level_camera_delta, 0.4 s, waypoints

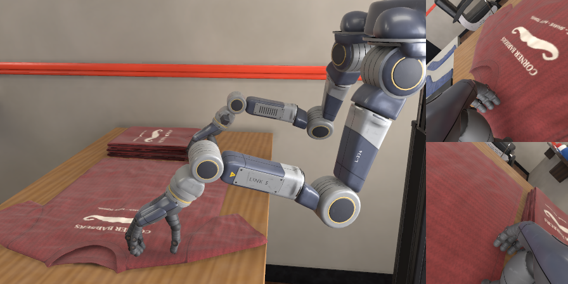R -36 482 1436, 0 100 -1, -99 0 14, 57, tips 15 11 124, 21 83 125, 4 83 125, -12 83 122, -28 86 110. L -124 481 838, 1 100 0, 99 -1 -15, 57, tips 15 -11 124, 21 -83 125, 4 -83 125, -12 -84 122, -28 -86 110. Base. Camera 1309, 0 28 96, 100 0 0

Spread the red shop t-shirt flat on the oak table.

R500509500t500500500i500500500m500500500r500500500l500501500 L500512500t500500500i500500500m500500500r500500500l500499500 B500500500
